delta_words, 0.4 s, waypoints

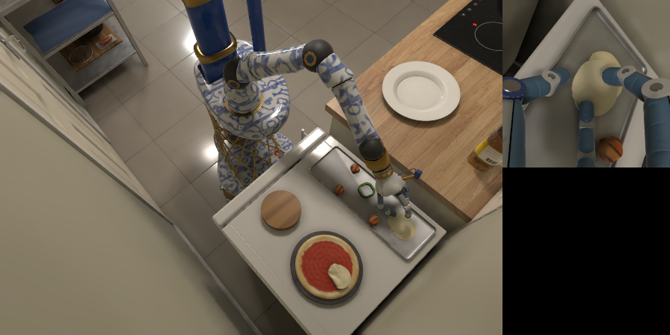R 379 1104 330, 44 66 -60, -64 -23 -73, 40, tips 0 -28 147, 24 14 147, -24 14 146. Base. Camera 1135, -10 90 42, 99 11 0

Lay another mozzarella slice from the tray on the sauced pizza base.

R left 4 up 8 near 4 tipright 1 open 1t500500500i500500500m499500500 B500500500
